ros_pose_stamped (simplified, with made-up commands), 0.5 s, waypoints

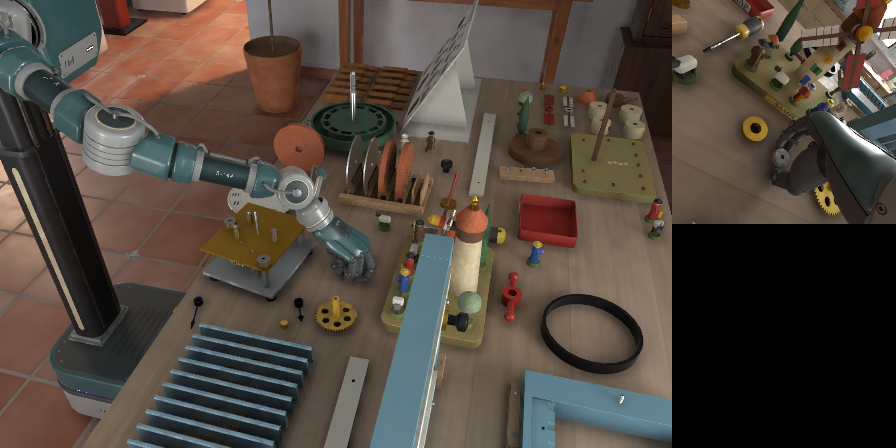R 761 -184 816, -1 -1 -100, 100 -4 -1, 31, tips 14 24 124, 24 70 126, 6 70 126, -10 40 66, -22 39 59. Base. Camera 968 -1025 1622, -21 76 -62, 97 25 -2
pose: {position: {x: 0.7612, y: -0.1838, z: 0.8160}, orientation: {x: 0.722, y: 0.692, z: -0.007, w: 0.001}}
gripper: {position: 0.0310}
thumb: {thumb_x: 0.0144, thumb_y: 0.0239, thumb_z: 0.1244}
index: {index_x: 0.0236, index_y: 0.0700, index_z: 0.1255}
middle: {middle_x: 0.0061, middle_y: 0.0699, middle_z: 0.1256}
ring: {ring_x: -0.0099, ring_y: 0.0402, ring_z: 0.0659}
little: {little_x: -0.0217, little_y: 0.0395, little_z: 0.0590}
base: {forward: 0.0000, left: 0.0000, turn_left: 0.000}

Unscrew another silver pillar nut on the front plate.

pose: {position: {x: 0.7534, y: -0.1884, z: 0.8591}, orientation: {x: 0.722, y: 0.692, z: -0.007, w: 0.001}}
gripper: {position: 0.0311}
thumb: {thumb_x: 0.0146, thumb_y: 0.0237, thumb_z: 0.1244}
index: {index_x: 0.0235, index_y: 0.0701, index_z: 0.1255}
middle: {middle_x: 0.0060, middle_y: 0.0698, middle_z: 0.1256}
ring: {ring_x: -0.0099, ring_y: 0.0401, ring_z: 0.0659}
little: {little_x: -0.0215, little_y: 0.0395, little_z: 0.0591}
base: {forward: 0.0001, left: 0.0000, turn_left: 0.000}
